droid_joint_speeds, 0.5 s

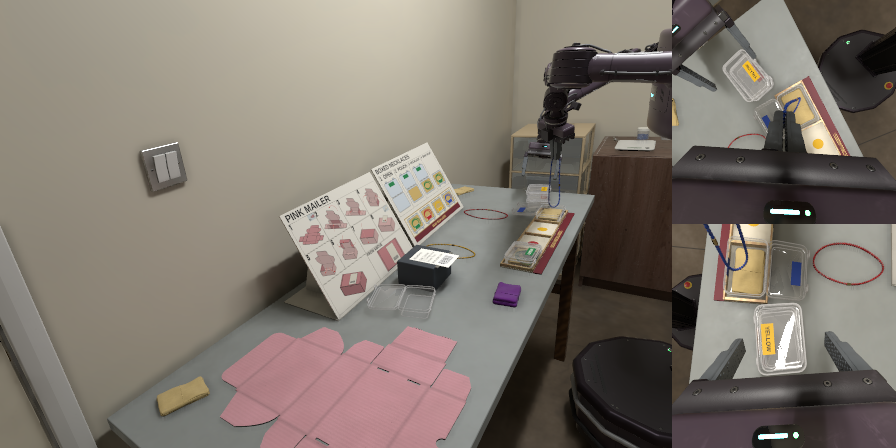R joints 49 86 -74 111 -48 12 28, 400 -303 114, 15 48 -86, 99 -13 10, 102. L joints 96 3 -96 97 -65 8 46, 362 -152 225, -9 -30 -95, -64 75 -17, 3. Torso joints 798. Base. Camera 504 1421 605, 38 -85 -36, -92 -37 -11

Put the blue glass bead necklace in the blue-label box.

[0.00, 0.00, 0.00, 0.00, 0.00, 0.00, 0.00, 0.08, -0.10, 0.01, -0.09, -0.03, 0.07, -0.09, -0.06, 1.00, 0.000, 0.000, 0.000, 0.000]
